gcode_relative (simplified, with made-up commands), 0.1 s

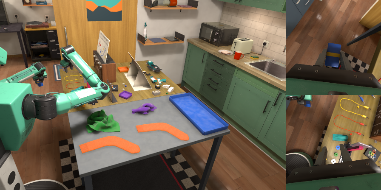R 661 -177 273, 43 22 -88, 75 -63 21, 39. L 807 152 71, 39 36 -85, 66 -75 -1, 40. Base. Camera -820 -698 954, 86 -4 -51, -2 -100 6

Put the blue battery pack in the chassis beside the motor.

T1 G91 G1 X4.6 Y0.6 Z-7.8 A-2.9 B0.7 C2.8 S59.7
T2 G91 G1 X0.0 Y0.0 Z0.0 A0.0 B0.0 C0.0 S34.1
